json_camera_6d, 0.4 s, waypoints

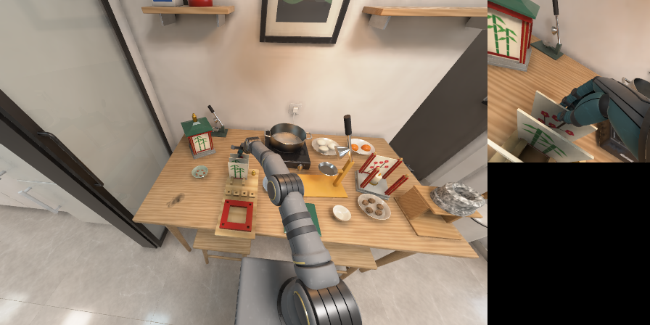R -24 -43 932, -34 63 70, 10 -71 69, 0, tips 13 33 105, 20 46 106, 6 46 106. Base. Head 6 46. Camera 788, 0 -70 -72
{"arm": {"position": [-0.024, -0.043, 0.932], "rotation": [-0.935, -0.304, -0.181, 0.098, -0.713, 0.694], "gripper": 0.000, "thumb": [0.013, 0.033, 0.105], "index": [0.020, 0.046, 0.106], "middle": [0.006, 0.046, 0.106]}, "base": [0.000, 0.000, 0.000], "head": [0.099, 0.800]}

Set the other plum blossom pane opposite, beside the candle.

{"arm": {"position": [-0.024, -0.062, 0.912], "rotation": [-0.935, -0.304, -0.181, 0.098, -0.713, 0.694], "gripper": 0.000, "thumb": [0.020, 0.074, 0.074], "index": [0.012, 0.020, 0.092], "middle": [0.003, 0.023, 0.091]}, "base": [0.000, 0.000, 0.000], "head": [0.099, 0.800]}
